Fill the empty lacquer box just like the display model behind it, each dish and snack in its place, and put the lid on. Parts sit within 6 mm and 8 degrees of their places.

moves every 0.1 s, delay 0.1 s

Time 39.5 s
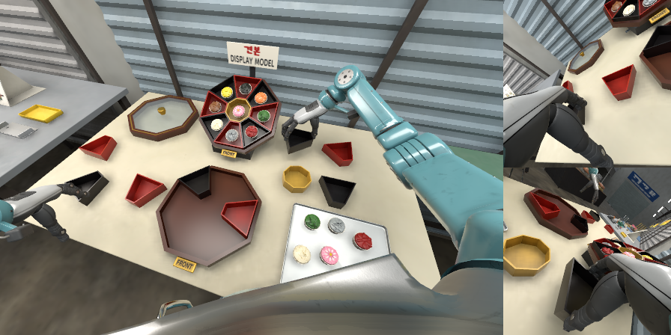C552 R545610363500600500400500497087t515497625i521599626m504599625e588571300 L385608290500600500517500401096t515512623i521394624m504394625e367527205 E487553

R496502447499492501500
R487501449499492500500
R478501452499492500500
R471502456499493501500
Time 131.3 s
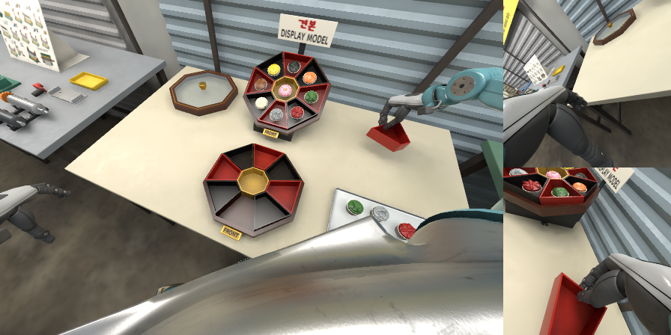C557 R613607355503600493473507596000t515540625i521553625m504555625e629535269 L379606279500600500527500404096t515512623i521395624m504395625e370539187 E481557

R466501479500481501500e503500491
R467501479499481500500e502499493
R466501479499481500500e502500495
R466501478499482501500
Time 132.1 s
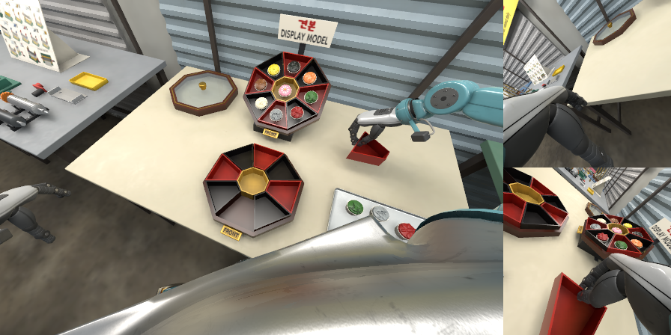C557 R584608337506600496426507567000t515540625i521553625m504555625e630535264 L379606279500600500527500404096t515512623i521395624m504395625e370539187 E481557

R466501479500482501500
R466501479500482500500
R467500479499481500500
R467501479499481500500
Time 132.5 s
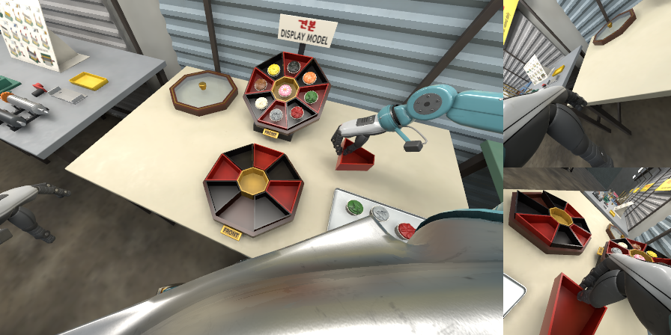C557 R570608328507600497410507544000t515540625i521553625m504555625e630535267 L379606279500600500527500404096t515512623i521395624m504395625e370539187 E481557

R466501478500481500500
R466500479500482500500
R467500479500482501500
R467501479500481501500
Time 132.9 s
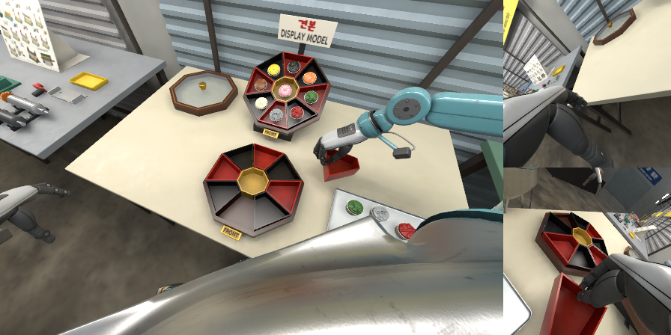C557 R555609319507600499402507517000t515540625i521553625m504555625e628537273 L379606279500600500527500404096t515512623i521395624m504395625e370539187 E481557

R467501479499481500500
R466500479499482500500
R466500479500482500500
R467500478500481500500e481507529
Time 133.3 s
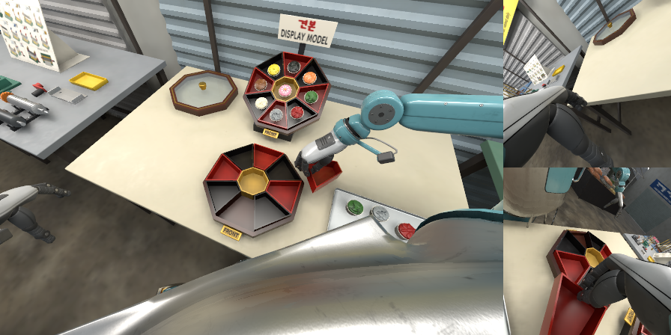C557 R541609310507600501401507489000t515540625i521553625m504555625e623540282 L379606279500600500527500404096t515512623i521395624m504395625e370539187 E481557

R467500478500481500500
R467500479500482500500
R466501479500482501500
R466501479499482501500
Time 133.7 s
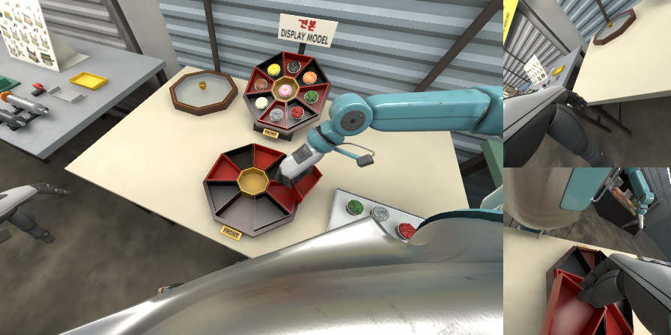C557 R526609301507600503408507462000t515540625i521553625m504555625e614544295 L379606279500600500527500404096t515512623i521395624m504395625e370539186 E481557

R467500479499481500500
R467500479500481500500
R467500479500482500500e457505526
R467501479500482500500
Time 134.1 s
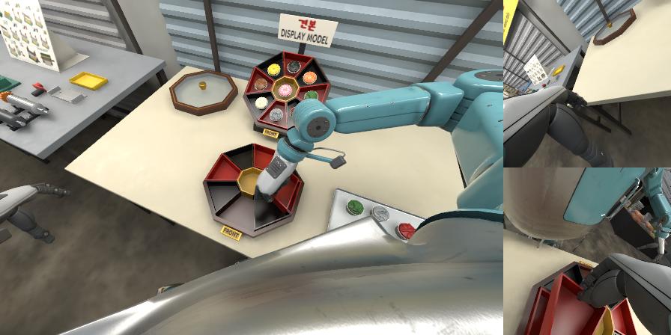C557 R511609292505600504422507438000t515540625i521553625m504555625e598548308 L379606279500600500527500404096t515512623i521395624m504395625e370539187 E481557

R467500479500482501500
R467501478500481501500
R467500479500481500500
R468500480500482500500
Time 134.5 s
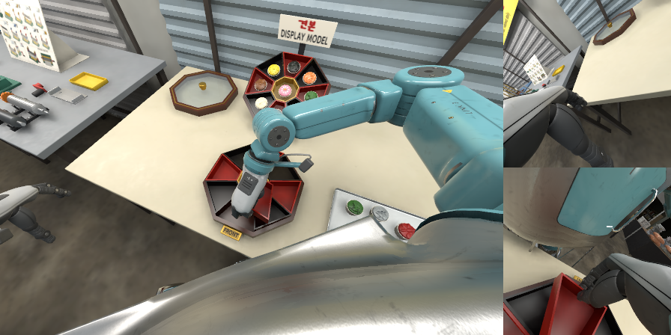C557 R497610283504600506442507419000t515540625i521553625m504555625e578551317 L379607279500600500527500404096t515512623i521395624m504395625e370539187 E481557

R474500484500486501500
R483500489500491501500
R491500494500495500500e484497502
R495500497500497500500e490497501
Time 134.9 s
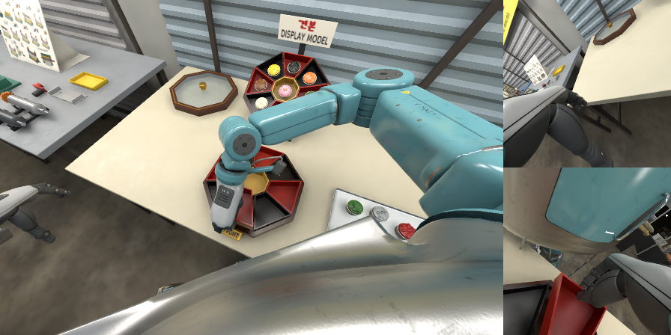C557 R487610276503600506458507409000t515540625i521553625m504555625e561554320 L379607279500600500527500404096t515512623i521395624m504395625e370539187 E481557

R497500498
hold
R500500500
hold
hold
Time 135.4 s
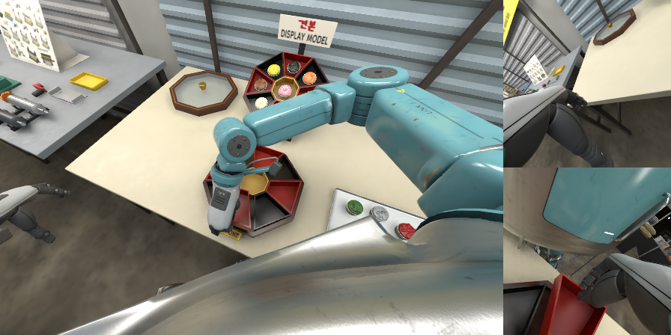C557 R486610276503600506460507409000t515540625i521553625m504555625e558553320 L379606279500600500527500404096t515512623i521395624m504395625e370539187 E481557

hold
hold
Rt503515495i499491497m500495498
hold
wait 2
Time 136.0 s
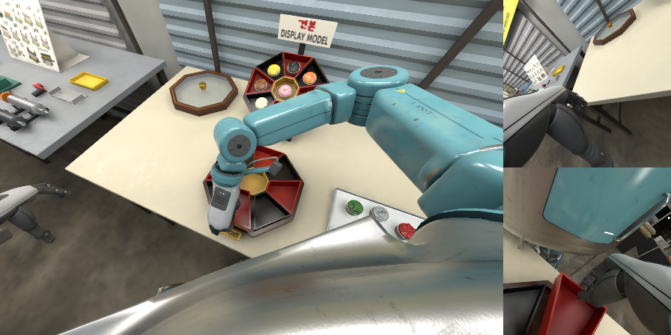C557 R486610276503600506460507409000t515541625i522553626m504555625e558553320 L379606279500600500527500404096t515512623i521395624m504395625e370539187 E481557

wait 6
R501503499500501499500
R501506499500503498500
R501509499
R501511501
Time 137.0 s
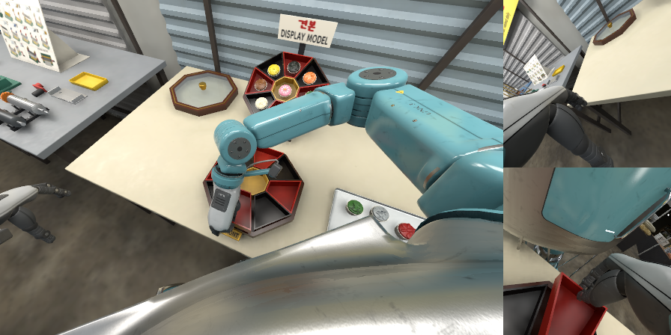C557 R487612276504600506458507410000t515541625i522553626m504555625e558554320 L379606279500600500527500404096t515512623i521395624m504395625e370539187 E481557

R503510506
R504507509
R503504507
R502504505
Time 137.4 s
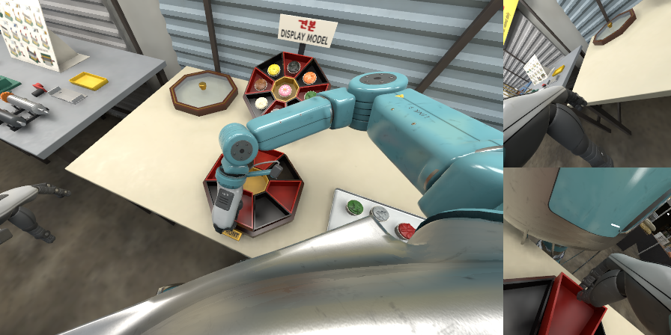C557 R488615278504600506458507410000t515541625i522553626m504554625e560556319 L379606279500600500527500404096t515512623i521395624m504395625e370539187 E481557

R501507502
R500511500
R499514499
R499513498t502511496i499492497m501496498
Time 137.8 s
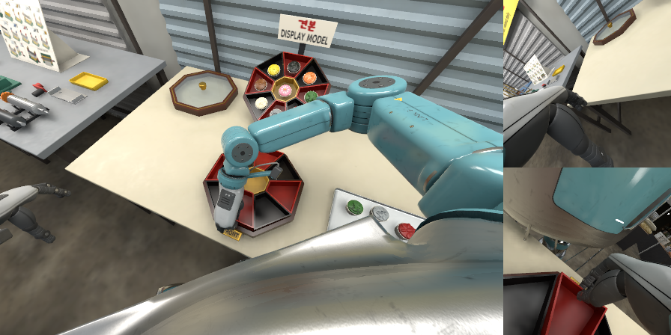C557 R488619279505600506458507410000t515541625i522553626m504555625e560557319 L379606279500600500527500404096t515512623i521395624m504395625e370539187 E481557

R499508499t501504499i500497499m500499499
Rt500499500i500501500m500501500
R500501500t500499500i500502500
Rt500499499i500503500m500502500
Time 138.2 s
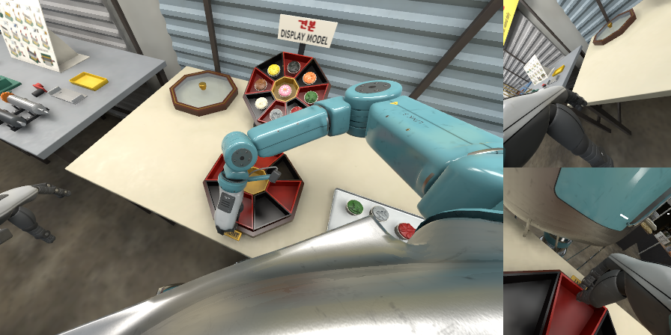C557 R488622278504600506458507410001t515538625i522553626m504555625e560559318 L379606279500600500527500404096t515512623i521395624m504395625e370539187 E481557

Rt500499499i500504500m500503500
Rt500495499i500508500m500506500
Rt500492499i500511500m500507500
Rt500494500i500511500m500506500
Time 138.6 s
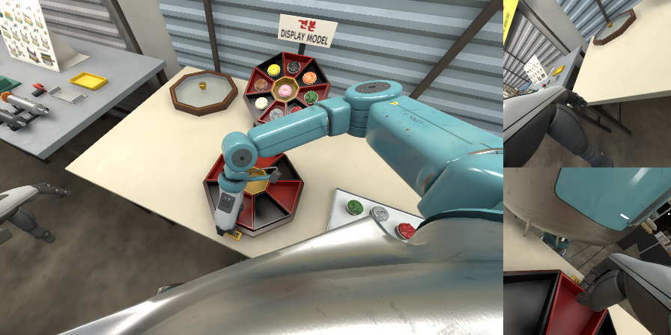C557 R488622278504600506458507410008t515535624i521557625m504559625e560559318 L379606279500600500527500404096t515512623i521395624m504395625e370539187 E481557

Ri499509501m500505501
Rt500500501i500501501
Ri500497500
Rt500501500i500496500m500503502
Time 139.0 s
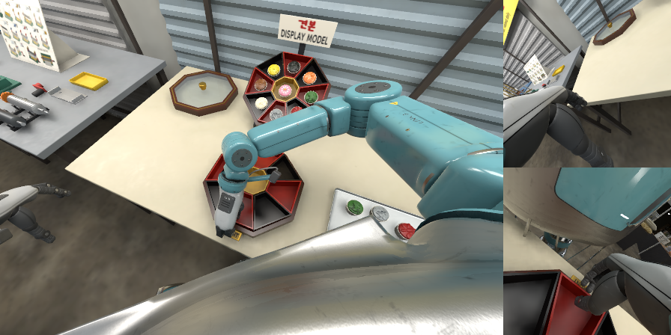C557 R488622278504600506458507410019t515531625i521566626m504563624e560559318 L379606279500600500527500404096t515512623i521395624m504395625e370539187 E481557

Rm500504502
hold
Ri500499500
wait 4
Rm500504502
hold
Rm500505502
hold
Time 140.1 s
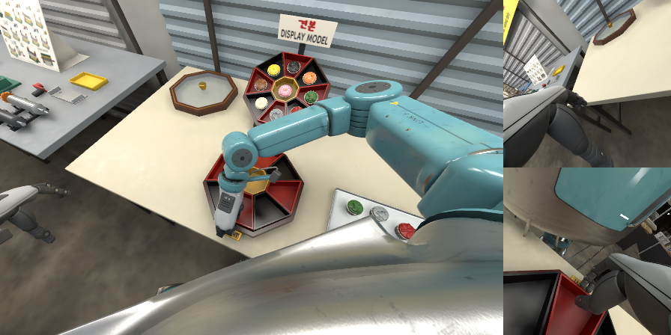C557 R488622278504600506458507410016t515532624i521562626m504563625e560559318 L379606279500600500527500404096t515512623i521395624m504395625e370539187 E481557

hold
Rm500498499
Rm500495499
Rm500495499
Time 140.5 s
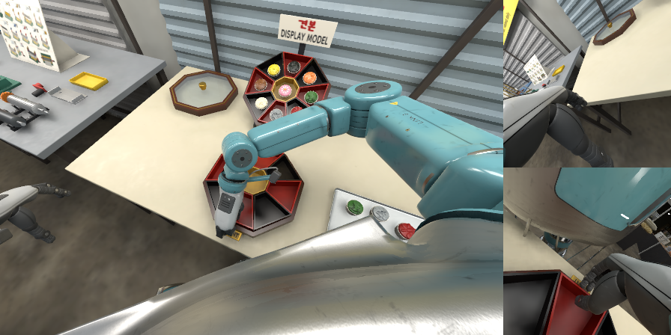C557 R488622278504600506458507410018t515532624i521562626m504566626e560559318 L379606279500600500527500404096t515512623i521395624m504395625e370539187 E481557

hold
hold
hold
Rm500499499
hold
Rm500498499
hold
hold
hold
hold
hold
hold
hold
Rm500497499
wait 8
Rm500497499
hold
Rm500496499
hold
hold
hold
hold
R501490501
R501479501
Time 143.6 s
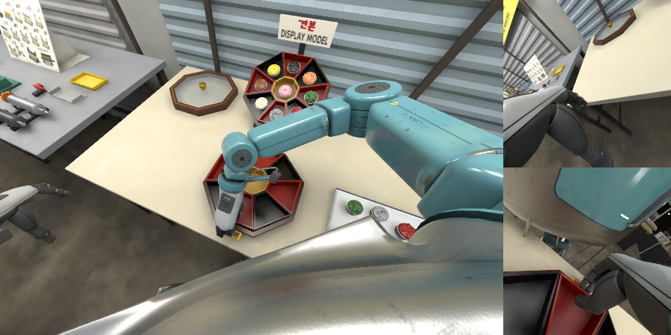C557 R488622278504600506458507410016t515532624i521562626m504563626e560559318 L379606279500600500527500404096t515512623i521395624m504395625e370539187 E481557

R500474500m501500500
R500476499m500502501e499485504
R500485500m500503501
hold
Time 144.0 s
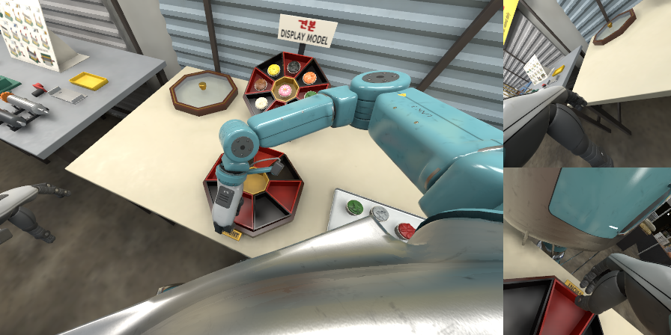C557 R488612278504600506458507410015t515532624i521562626m505560625e560554320 L379606279500600500527500404096t515512623i521395624m504395625e370539187 E481557

hold
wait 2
Rt500498501i500503501m500499499
Rt499488502i499514502m500491492
Rt500473502i497529502m501482474
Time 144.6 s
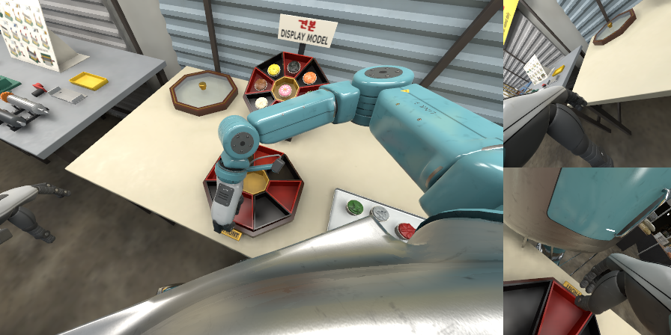C557 R488611278504600506458507410016t515531625i521563626m504562625e560553320 L379606279500600500527500404096t515512623i521395624m504395625e370539187 E481557

Rt501467500i496533499m502484461
Rt501469496i496528495m502493461
Rt500481496i497515496m501500478
Rm500500491
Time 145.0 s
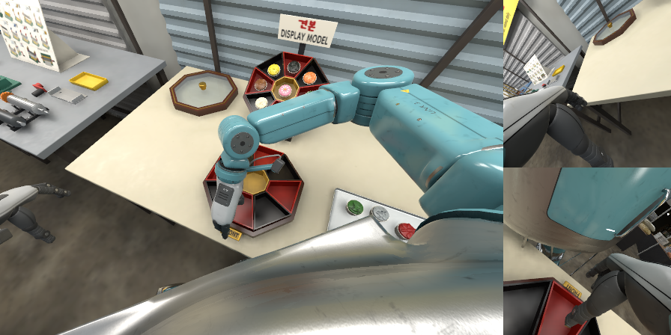C557 R488611278504600506458507410059t516497626i517599626m506543584e560553320 L379606279500600500527500404096t515512623i521395624m504395625e370539187 E481557

Rm500500497
hold
Rm500500499
B500502497
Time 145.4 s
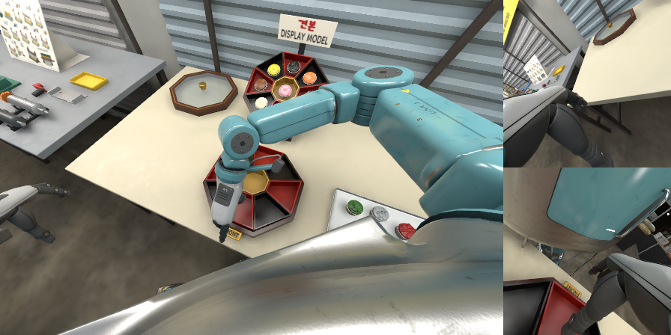C557 R488611278504600506458507410071t515488623i516605624m506544575e560553320 L379606279500600500527500404096t515512623i521395624m504395625e370539187 E481557

B500506490
B499512480
B499517471
B499522463
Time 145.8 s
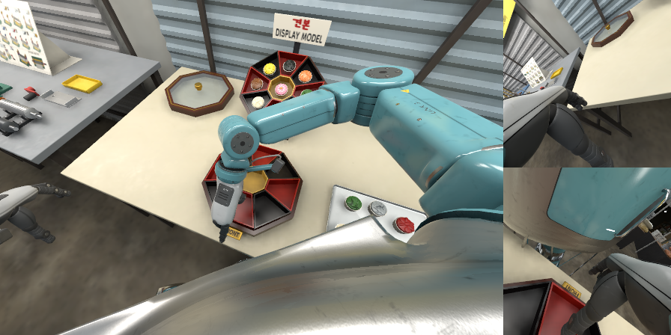C557 R488611278504600506458507410071t515488623i516605624m506544574e560553321 L379606279500600500527500404096t515512623i521395624m504395625e371539185 E481557

B499527455
B499532448
B499536441
B499539435
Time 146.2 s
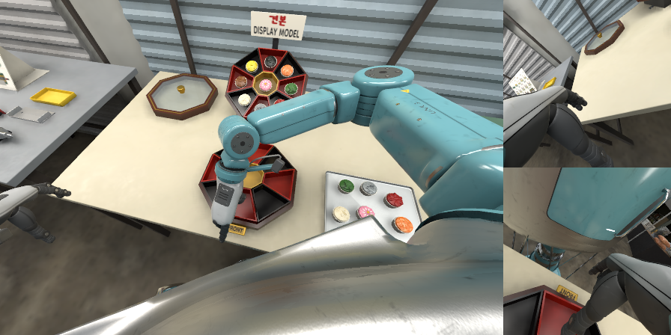C557 R488611278504600506458507410071t515488623i516605624m506544574e560553322 L379606279500600500527500404096t515512623i521395624m504395625e372539184 E481557

B500542430
B500544426
B500546424
B500547422
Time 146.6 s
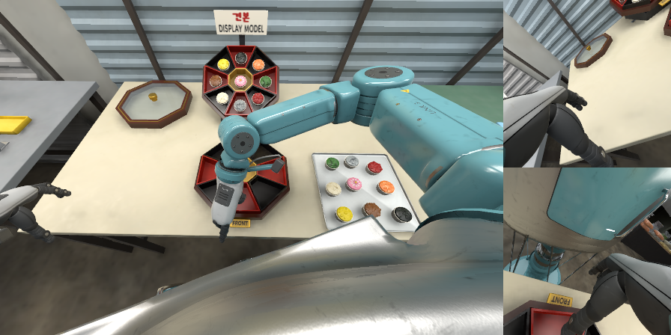C557 R488611278504600506458507410071t515488623i516605624m506544574e560553322 L379606279500600500527500404096t515512623i521395624m504395625e373539184 E481557

B500547421
B500547421
B500546422
B500545424
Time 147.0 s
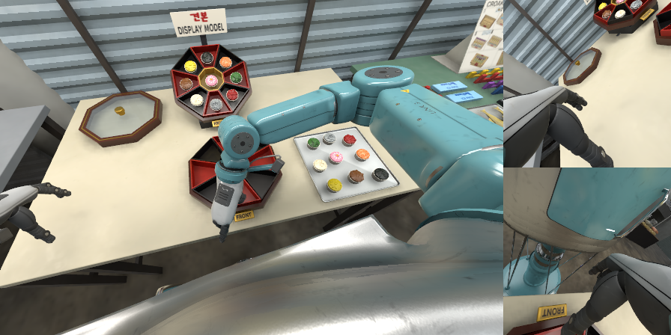C557 R488611278504600506458507410071t515488623i516605624m506544574e559553322 L379606279500600500527500404096t515512623i521395624m504395625e373539184 E481557

B500543428
B500540433
B499537438
B499534444
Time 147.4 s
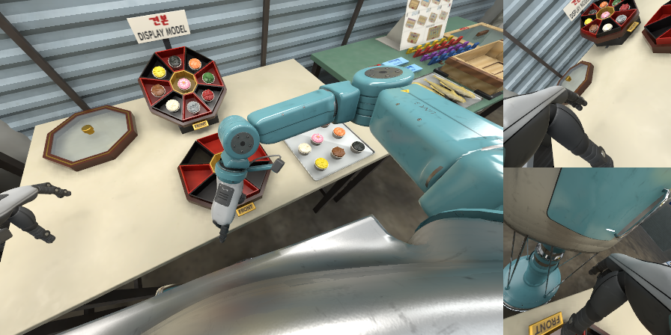C557 R488611278504600506458507410071t515488623i516605624m506544574e560553322 L380606279500600500527500404096t515512623i521395624m504395625e373539184 E481557

B499529451
B499524459
B499520467
B500515475
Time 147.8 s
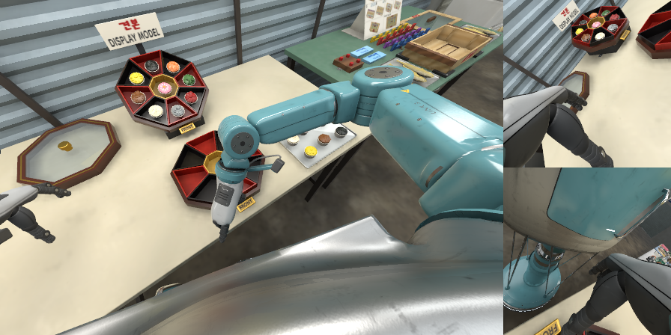C557 R488611278504600506458507410071t515488623i516605624m506544574e560553321 L380606279500600500527500404096t515512623i521395624m504395625e372539185 E481557

B500509484
hold
hold
hold
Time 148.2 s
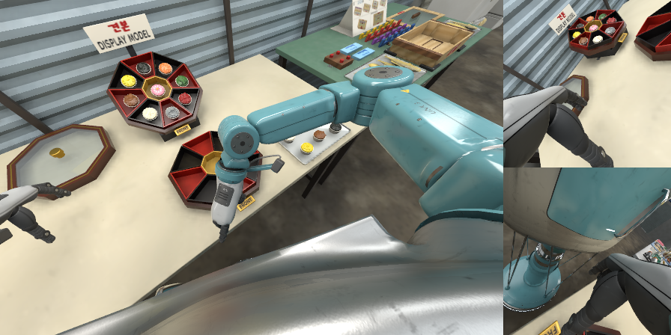C557 R488611278505600506458507410071t515488623i516605624m506544574e560553320 L379606279500600500527500404096t515512623i521395624m504395625e370539187 E481557

hold
hold
hold
hold
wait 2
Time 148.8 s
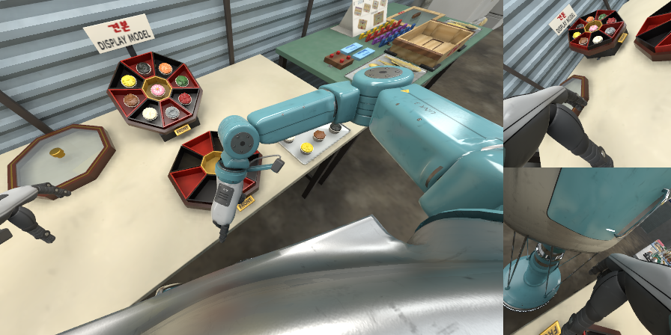C557 R488611278504600506458507410071t515488623i516605624m506544574e560553320 L379606279500600500527500404096t515512623i521395624m504395625e370539187 E481557

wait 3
R508501508500503500500t500508501i499496501
R517501518500506500500t500514501i499491501
R526502529499508501500t500515501i500489501
R533502536499510501500t500512500i500487500
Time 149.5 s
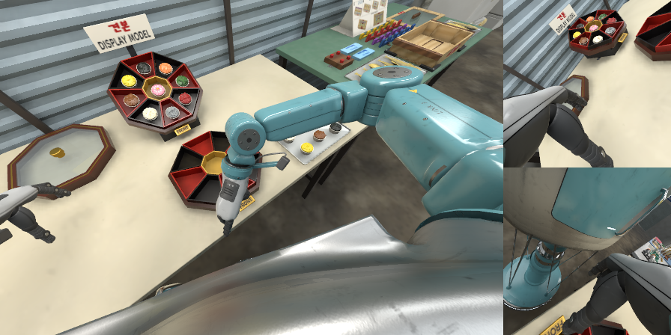C557 R492611282505600506454507412061t515496624i515600625m506544574e566553319 L380606279500600500527500404096t515512623i521395624m504395625e370539187 E481557

R536503539499512501500t500512500i500488500
R537503539499512501500t500507500i500489500
R537503540499512500500t500505500i500494500e539491485
R536502541500512500500i500498500
